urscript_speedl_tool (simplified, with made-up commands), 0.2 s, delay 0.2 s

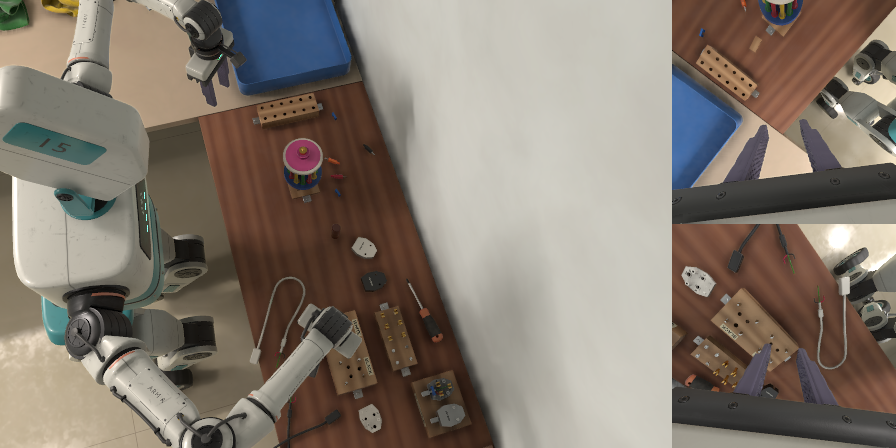R 65 1376 257, 1 99 13, -83 -6 55, 42. L -208 1283 830, 0 100 0, -43 0 -90, 51. Base. Camera 1514, 6 93 36, 100 -6 0

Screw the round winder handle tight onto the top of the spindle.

right: speedl(in_tool([0.169, -0.180, 0.041, 0.11, 0.14, 0.50]), a=5)
right: rq_move(172)
left: speedl(in_tool([0.000, 0.000, 0.000, 0.00, 0.00, 0.00]), a=5)
left: rq_move(154)
set_base([0.000, 0.000, 0.00])
